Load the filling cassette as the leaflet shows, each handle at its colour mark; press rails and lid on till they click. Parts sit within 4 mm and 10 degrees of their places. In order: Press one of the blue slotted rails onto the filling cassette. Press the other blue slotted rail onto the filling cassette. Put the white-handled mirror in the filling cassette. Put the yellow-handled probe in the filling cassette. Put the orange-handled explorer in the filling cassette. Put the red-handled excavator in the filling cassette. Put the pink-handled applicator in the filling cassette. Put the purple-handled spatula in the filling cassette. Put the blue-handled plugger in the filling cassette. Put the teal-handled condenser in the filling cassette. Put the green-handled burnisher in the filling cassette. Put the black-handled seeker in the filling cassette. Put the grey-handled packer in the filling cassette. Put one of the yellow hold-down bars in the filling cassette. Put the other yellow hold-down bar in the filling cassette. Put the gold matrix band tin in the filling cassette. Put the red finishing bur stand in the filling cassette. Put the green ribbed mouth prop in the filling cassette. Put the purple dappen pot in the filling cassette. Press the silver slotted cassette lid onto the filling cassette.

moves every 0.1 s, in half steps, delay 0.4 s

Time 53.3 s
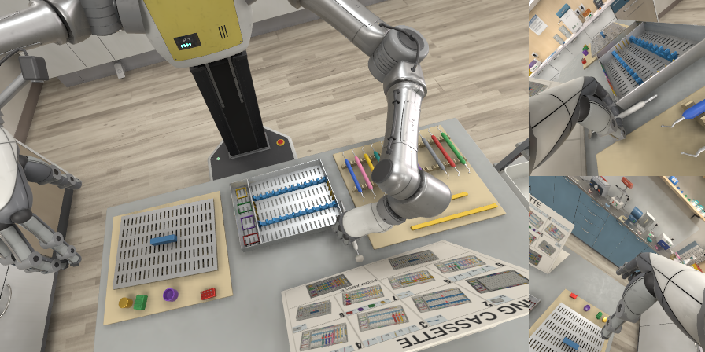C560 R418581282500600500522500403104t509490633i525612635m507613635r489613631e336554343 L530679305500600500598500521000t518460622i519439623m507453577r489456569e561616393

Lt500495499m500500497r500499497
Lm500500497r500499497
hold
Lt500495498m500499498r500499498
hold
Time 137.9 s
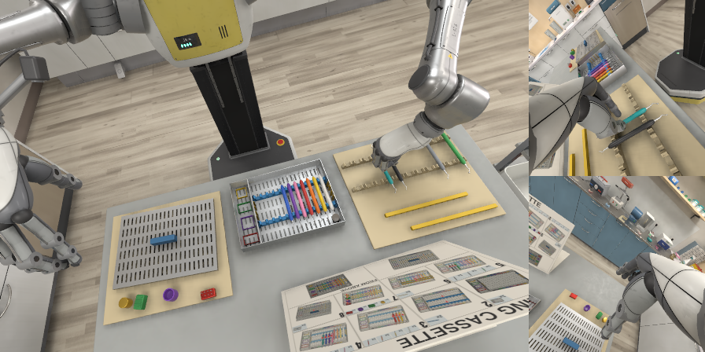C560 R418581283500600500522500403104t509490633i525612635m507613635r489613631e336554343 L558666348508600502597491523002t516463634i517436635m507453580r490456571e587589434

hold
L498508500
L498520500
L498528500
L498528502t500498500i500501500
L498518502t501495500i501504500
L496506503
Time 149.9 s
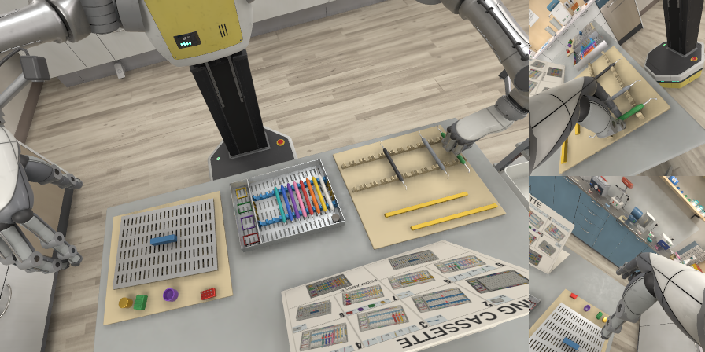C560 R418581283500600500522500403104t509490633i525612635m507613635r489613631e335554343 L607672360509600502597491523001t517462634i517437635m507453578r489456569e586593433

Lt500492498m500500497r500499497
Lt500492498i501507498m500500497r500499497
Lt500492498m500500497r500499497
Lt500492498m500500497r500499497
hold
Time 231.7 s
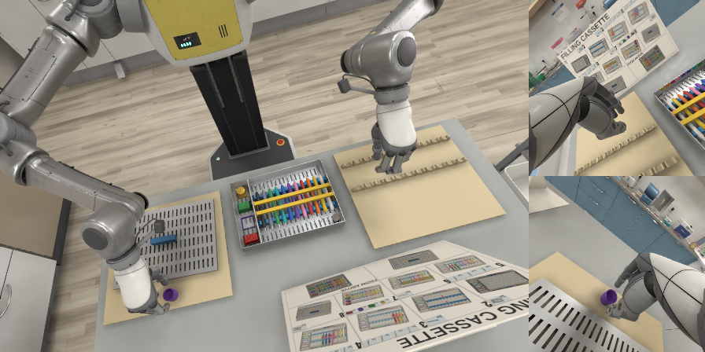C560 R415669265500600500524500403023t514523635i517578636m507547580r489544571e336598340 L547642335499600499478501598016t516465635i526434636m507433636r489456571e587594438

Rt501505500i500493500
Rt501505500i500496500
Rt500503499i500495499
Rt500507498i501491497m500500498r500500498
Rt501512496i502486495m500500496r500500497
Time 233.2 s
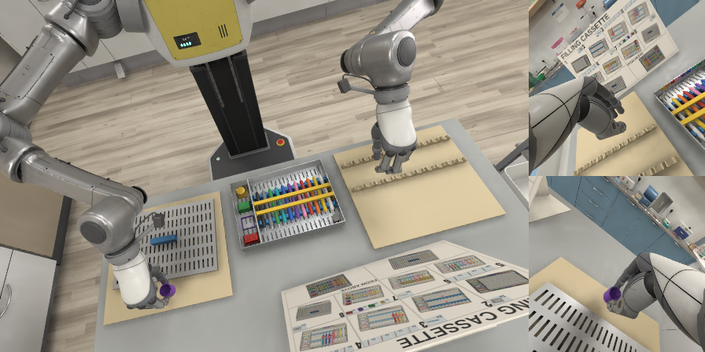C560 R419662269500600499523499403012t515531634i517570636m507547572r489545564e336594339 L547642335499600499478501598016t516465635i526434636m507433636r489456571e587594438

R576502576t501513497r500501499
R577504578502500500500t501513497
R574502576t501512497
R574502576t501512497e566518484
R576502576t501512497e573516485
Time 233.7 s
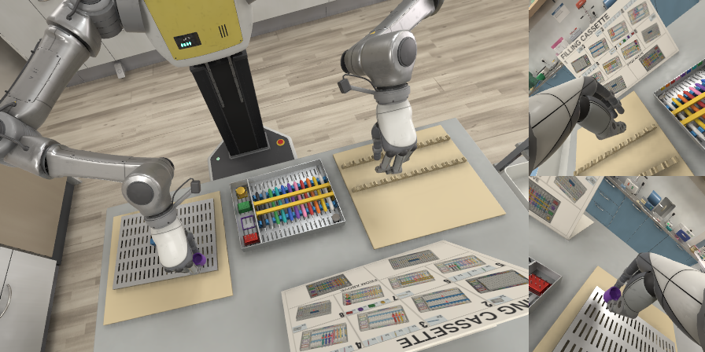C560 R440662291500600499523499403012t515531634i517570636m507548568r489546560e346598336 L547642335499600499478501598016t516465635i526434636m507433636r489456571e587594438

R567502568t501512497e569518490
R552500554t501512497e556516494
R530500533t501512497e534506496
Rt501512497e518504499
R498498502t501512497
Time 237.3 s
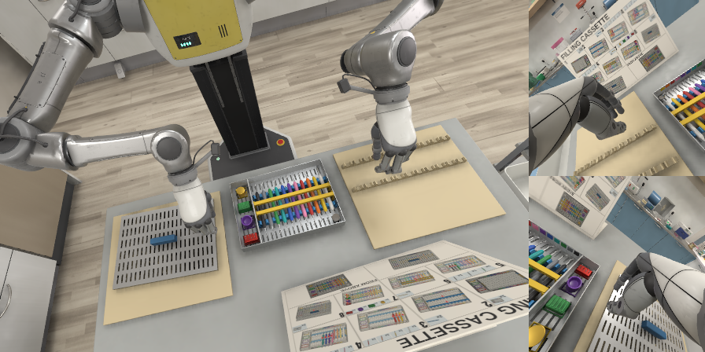C560 R437661307501600499520499402012t515531634i517570635m507547579r489544571e343600337 L547642335499600499478501598016t516465635i526434636m507433636r489456571e587594438

R404502482502504500500e430474543
R420500486e447476536
R439502490500504500500e462482527
R469500495e482492513
hold
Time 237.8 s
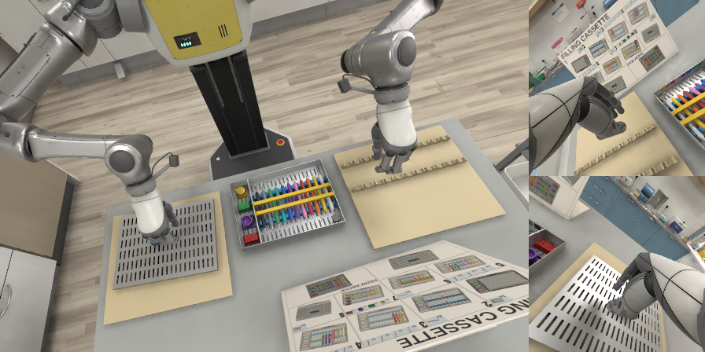C560 R410662301500600500517500401013t515530634i516571635m507547580r489544571e321594348 L547642335499600499478501598016t516465635i526434636m507433636r489456571e587594438

R498498500
hold
R498500502
R498510502
R498524500
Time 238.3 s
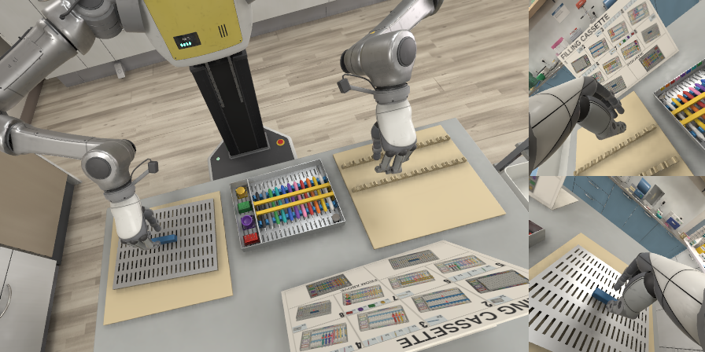C560 R404663300500600500516500401013t515530634i516571635m507547580r489544571e316592352 L547642335499600499478501598016t516465635i526434636m507433636r489456571e587594438

R498534500
R500536502t500501500i500499500
R500524502t501505500i500495500
R498510502
Ri500495500
Rt501503500i501495500
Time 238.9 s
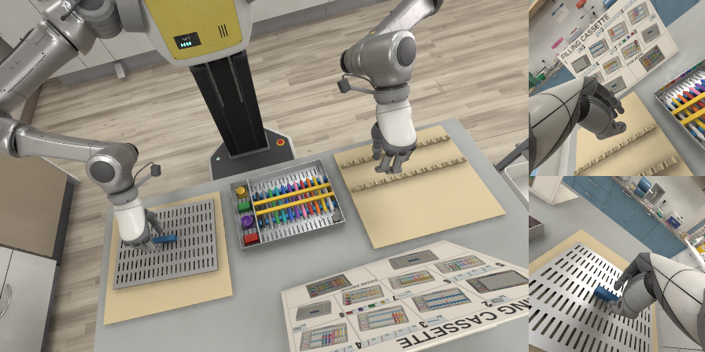C560 R404668300500600500516500401013t515530634i516571635m507547580r489544571e317596352 L547642335499600499478501598016t516465635i526434636m507433636r489456571e587594438

Rt501503500i501495500
Ri500499500
Rt500504499i501493498m500500499
Rt501515495i502483494m500500497r500500497
R500496502t503525490i505474488m500500496
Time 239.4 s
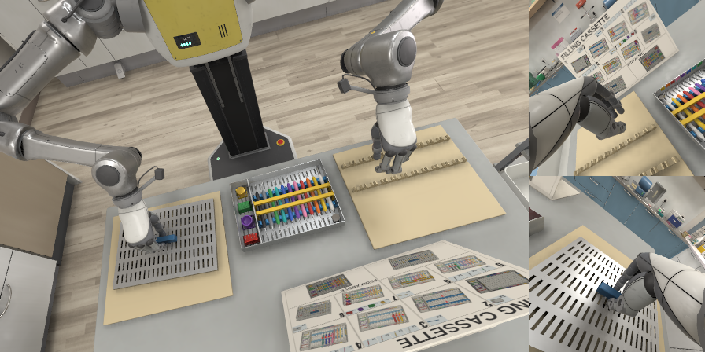C560 R404671300500600500516500401005t516535634i517566636m507547580r489544571e317597352 L547642335499600499478501598016t516465635i526434636m507433636r489456571e587594438

R500480502t503526489i506472487r500500497
R501460504t503527489m500500497r500500497
R507440505t503527489i505473488m500500497r500500497
R520436509500498500500t503527489m500500497r500500497e512466486
R554454519t503527489m500500497r500501497e539482467
R586480530500496500500t503527489m500500497r500501497
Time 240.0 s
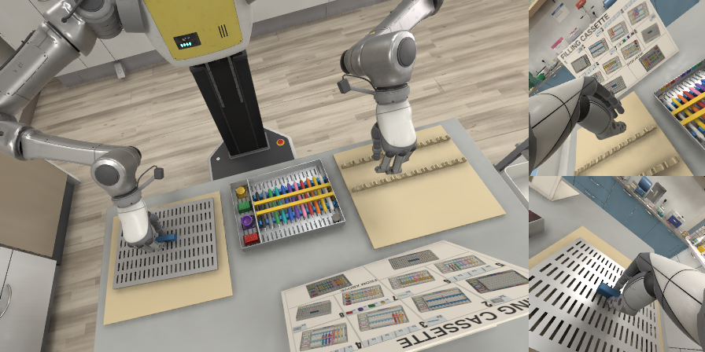C560 R404667300500600500516500401002t516537634i517563635m507548576r489544568e316595352 L547642334499600499478501598016t516465635i526434636m507433636r489456571e587594438

R604496535500494500500t503527489m500500497r500501497
R606500534t503527489m500500497r500501497
R604500535500496500500t503527489m500500497e595526453
R604500537500496500500t503527489m500501497r500501499e598520456
R604500537500496500500t503527489r500501499e603524464
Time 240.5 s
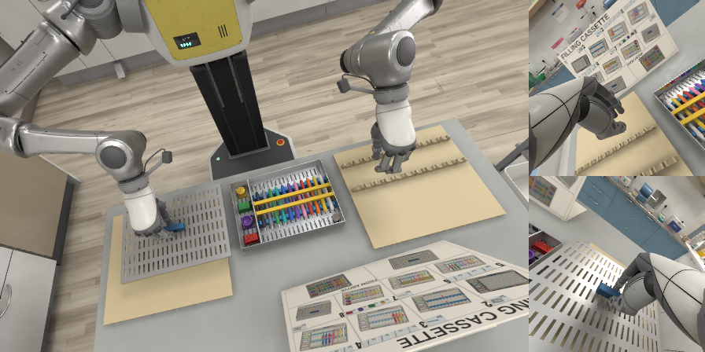C560 R420659305500600500519500402002t516537634i518563636m507548571r489545563e327594344 L547642335499600499478501598016t516465635i526434636m507433636r489456571e587594438

R599502533500496500500t503527489e598522471
R584500528500496500500t503527489
R563498522t503527489
R533498515500498498500t503527489
R509496506t503527489
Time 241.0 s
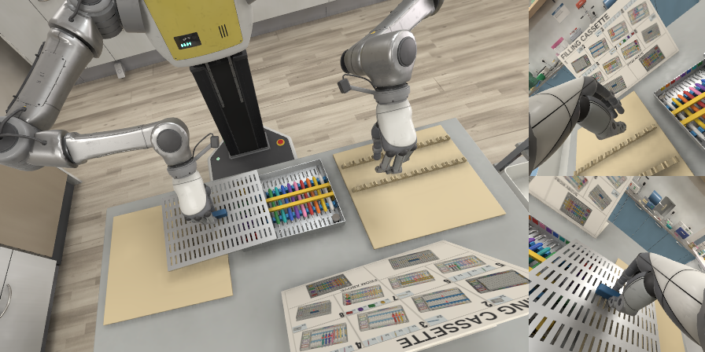C560 R447660314500600500522500402003t516537634i518563636m507549568r489546560e352601334 L547642335499600499478501598016t516465635i526434636m507433636r489456571e587594438

Rt503527489
Rt503527489
Rt503527489
Rt503527489
Rt504527489
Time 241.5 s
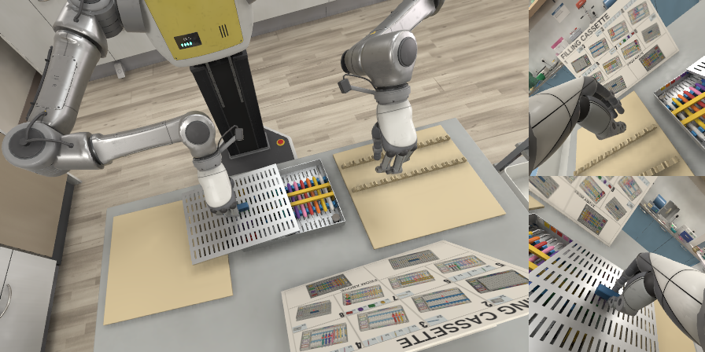C560 R456660317500600500523500403003t516537634i518563636m507549568r489546560e361603333 L547642335499600499478501598016t516465635i526434636m507433636r489456571e587594438

R499494504498502498500t504527489
R505494505497504496500t504527489
R514494508495506495500t504527489
R526494512495506495500t504527489
R539496513497504496500t504527489
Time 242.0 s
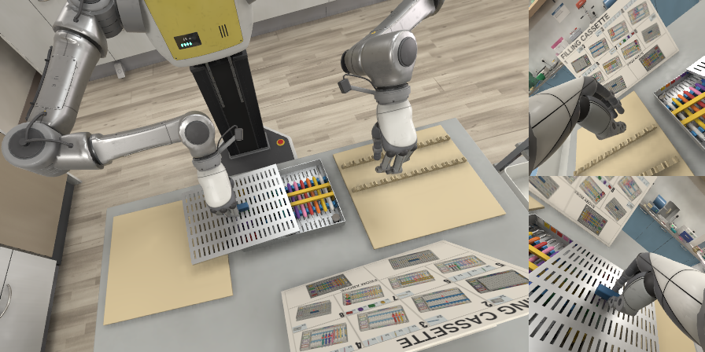C560 R456660317501600499522499403003t516537634i518563636m507549568r489546560e361603333 L547642335499600499478501598016t516465635i526434636m507433636r489456571e587594438

R551496515498504498500t504527489e558506494
R560496516t504527489e566502495
R566494517t504527489e571504498
R566496517e569504500
R562496518e565504503
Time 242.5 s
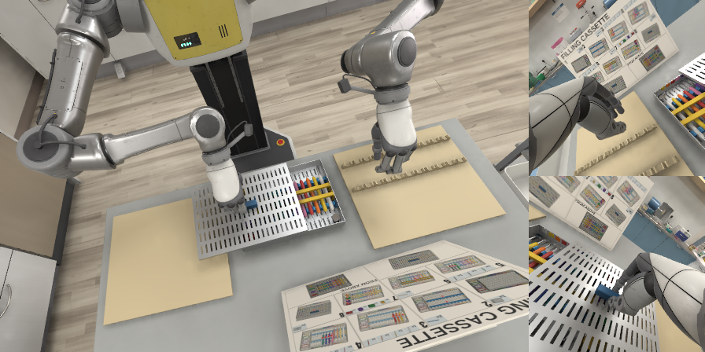C560 R465660319503600497518496402003t516537634i518563636m507549568r489546560e370606332 L547642335499600499478501598016t516465635i526434636m507433636r489456571e587594438

R556496517e560502504
R545496512e550502506
R534496510e533502504
R521494506e525500504
R511494504e513500502
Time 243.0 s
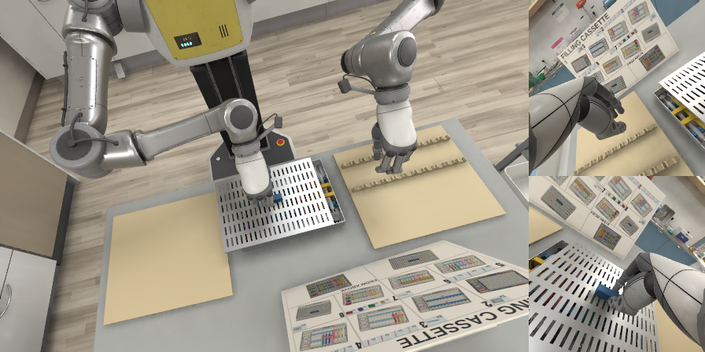C560 R482660323503600496518496402003t516537634i518563636m507549568r489546560e387607333 L547642335499600499478501598016t516465635i526434636m507433636r489456571e587594438

R503494504e506500501
Re502500500
hold
hold
hold
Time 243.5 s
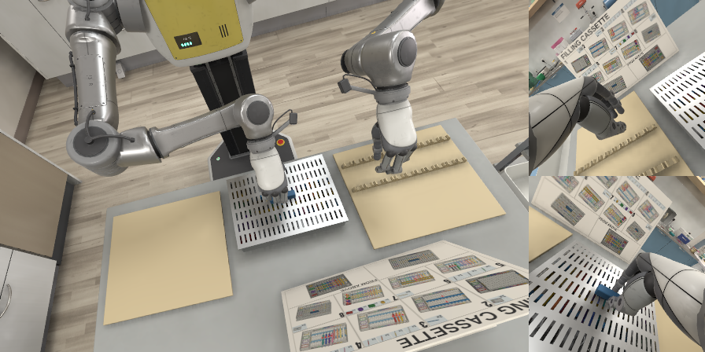C560 R487660325503600496518496402003t516537634i518563636m507549568r489546560e393607333 L547642335499600499478501598016t516465635i526434636m507433636r489456571e587594438

hold
R498500502
R496504503
R496506503
R496506501
R498508502
R498508502
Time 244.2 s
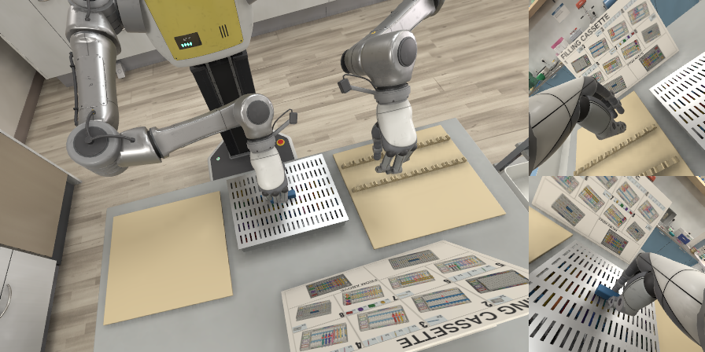C560 R487660325503600496518496402003t516537634i518563636m507549568r489546560e393608333 L547642335499600499478501598016t516465635i526434636m507433636r489456571e587594438

R498508502
R496506501
R496502503
R496498501500500500500
hold
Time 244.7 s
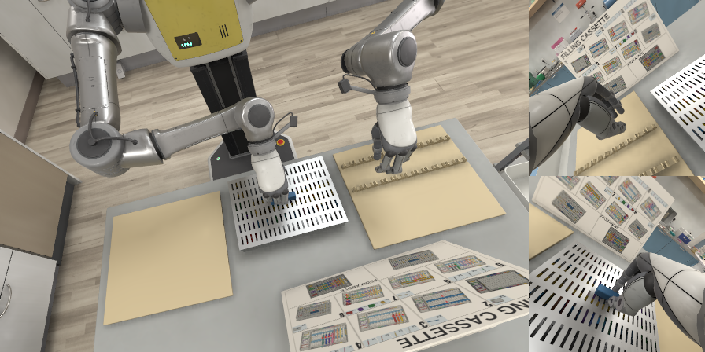C560 R487664325503600496518496402003t516537634i518563636m507549568r489546560e393610334 L547642335499600499478501598016t516465635i526434636m507433636r489456571e587594438

hold
R498498500t507537482i506465481
R498500502t508539480i507463479
R498504502t508540479
R498510500t508539479
R496514501
R496520501
R498524500
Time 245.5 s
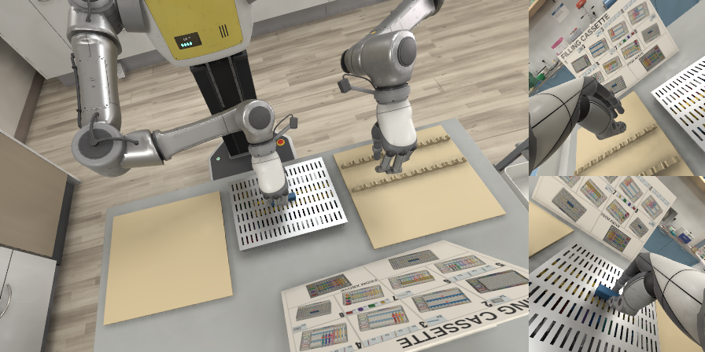C560 R487664325503600496518496402002t516537634i517562635m507549568r489546560e393610334 L547642335499600499478501598016t516465635i526434636m507433636r489456571e587594438

R498526500t505538481i508462478e505508503
R498526500t505538481e505506503
Rt505538481
Rt505538481
Rt505539481
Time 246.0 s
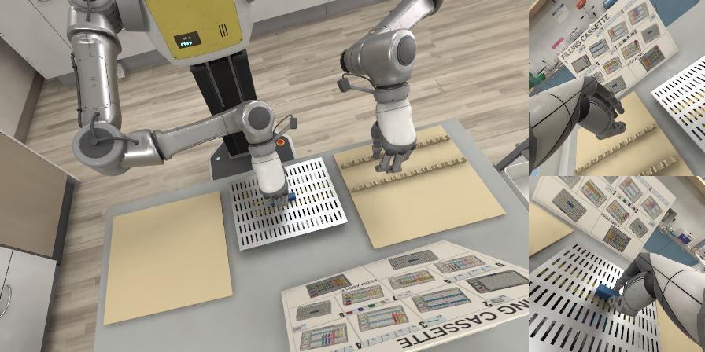C560 R487665325504600495518495402002t516537633i517562635m507549568r489546560e393611334 L547642335499600499478501598016t516465635i526434636m507433636r489456571e587594438

R496526501t504530487i506470485
R496522501t501511497i502489497
R496516501t500499500i500501500
R496510501
R496496503
R497488505t500501500i500501500
R498488502t500499499i499503500
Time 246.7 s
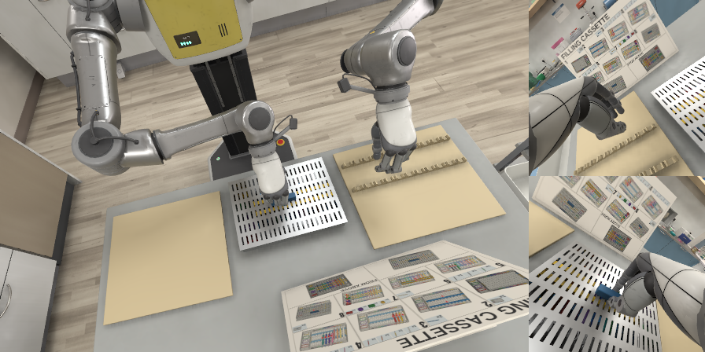C560 R487666325503600496518496402004t516535634i518563636m507549568r489546560e393611334 L547642335499600499478501598016t516465635i526434636m507433636r489456571e587594438

R498490502t499495500i499507500m500499503r500499503
R496488501t499494500i499507500m500499505r500499506
R482470499t499497501m500499508r500499507
R462448494m500500505r500499506
R437436489m499501504r500499505e444460483
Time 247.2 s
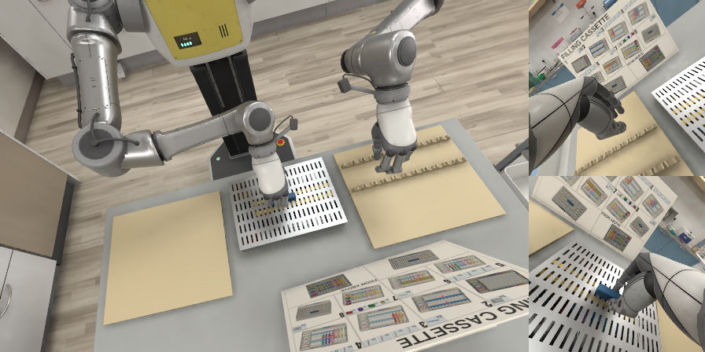C560 R487665325503600496518496402009t516532633i517567635m507549568r489546560e393610334 L547642335499600499478501598016t516465635i526434636m507433636r489456571e587594438

R416436484t500501500m500500502r500499504e424452483
R405438480m500500502
R405442480m500500502
R418452484m500500502
R437464489m500500502
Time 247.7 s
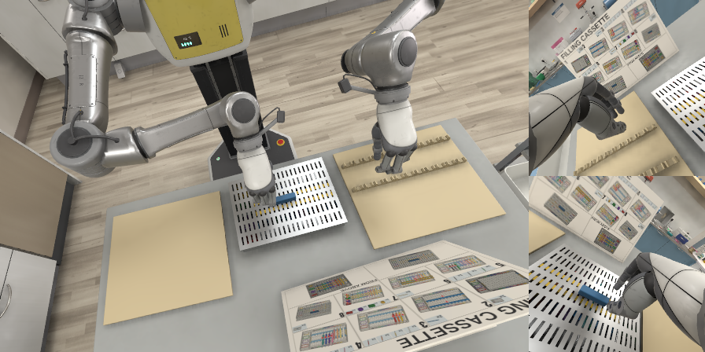C560 R473651322504600496518495402015t515529634i516572635m507548576r489544571e381603331 L547642335499600499478501598016t516465635i526434636m507433636r489456571e587594438

R464478494m500500502
hold
Rm500500501
hold
hold
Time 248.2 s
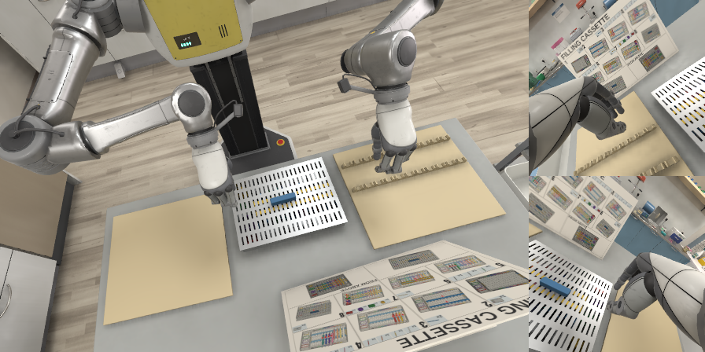C560 R458642318504600496518495402014t515529634i516572635m507547579r489544571e363596331 L547642335499600499478501598016t516465635i526434636m507433636r489456571e587594438

hold
hold
hold
hold
hold
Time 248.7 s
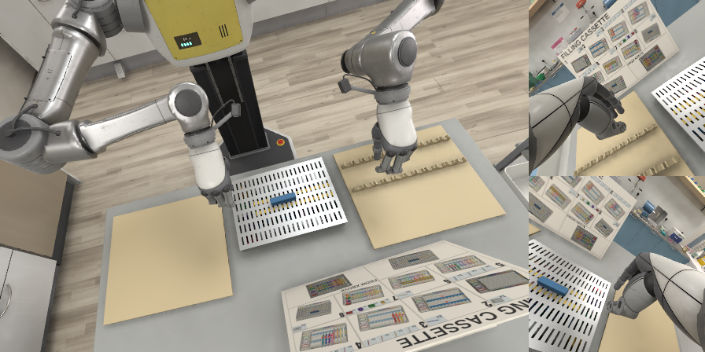C560 R458642318503600496518496402014t515529634i516572635m507547580r489544571e363596331 L547642335499600499478501598016t516465635i526434636m507433636r489456571e587594438

hold
hold
hold
hold
hold
